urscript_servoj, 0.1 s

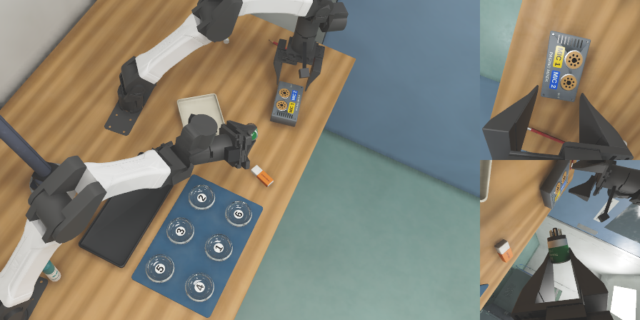R joints 60 40 87 -22 108 62, 403 259 119, 73 64 -25, -20 55 81, 31. L joints -35 48 52 84 80 61, 451 488 60, 3 -19 -98, -99 -11 -1, 75. Camera 492 -367 1147, -8 47 -88, 94 33 9
servoj([1.0460, 0.7058, 1.5149, -0.3814, 1.8893, 1.0751]) # right
rq_move(150) # right
servoj([-0.6061, 0.8460, 0.9161, 1.4639, 1.3940, 1.0633]) # left
rq_move(0) # left

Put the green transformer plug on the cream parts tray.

rq_move(166) # right
servoj([-0.6061, 0.8460, 0.8731, 1.5036, 1.3940, 1.0633]) # left
rq_move(1) # left
